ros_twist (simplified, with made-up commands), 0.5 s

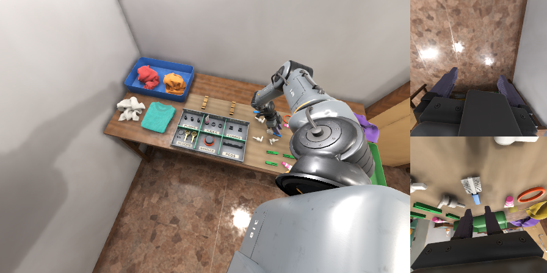R 10 -674 62, -65 -2 -76, 3 -100 0, 29. L 300 400 179, 0 0 -100, 100 0 0, 94. Base. Camera 190 -54 931, 21 -38 -90, -87 -48 0

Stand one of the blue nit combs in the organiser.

right_twist: {linear: {x: -0.001, y: 0.001, z: -0.059}, angular: {x: 0.00, y: 0.00, z: -0.01}}
right_gripper: {position: 0.029}
left_twist: {linear: {x: 0.000, y: 0.000, z: 0.000}, angular: {x: 0.00, y: 0.00, z: 0.00}}
left_gripper: {position: 0.094}
cmd_vel: {linear: {x: 0.000, y: 0.000}, angular: {z: 0.000}}
